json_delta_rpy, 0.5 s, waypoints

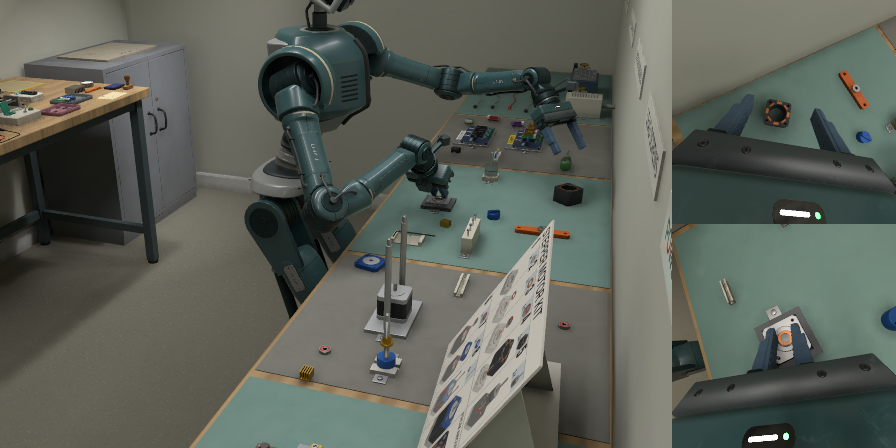R 360 0 37, 18 65 -74, 97 -26 0, 20. L 664 151 148, 52 -44 -73, -65 -76 0, 80. Base. Camera 701 -1765 714, -31 86 -40, 94 33 0

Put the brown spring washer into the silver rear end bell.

{"right": {"position": {"x": 0.0, "y": 0.0, "z": -4.0}, "rotation": {"roll": 0.0, "pitch": 0.1, "yaw": -0.3}, "grip": 0.27}, "left": {"position": {"x": -0.1, "y": -0.1, "z": -0.2}, "grip": 0.72}, "base": {"forward": 0.1, "left": 0.4, "turn_left": 0.0}}
